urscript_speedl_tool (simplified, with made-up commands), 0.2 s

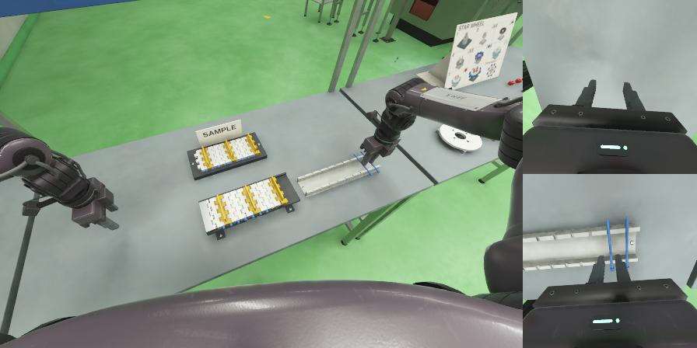R 395 606 472, 0 100 0, 93 0 36, 19. L -423 557 232, 0 100 0, -40 0 92, 50. Base. Camera 669, 0 83 56, 100 0 0

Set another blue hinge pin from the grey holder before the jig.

right: speedl(in_tool([0.003, 0.005, 0.024, 0.00, 0.00, 0.00]), a=5)
right: rq_move(210)
left: speedl(in_tool([0.000, 0.000, 0.000, 0.00, 0.00, 0.00]), a=5)
left: rq_move(140)
set_base([0.000, 0.000, 0.00])
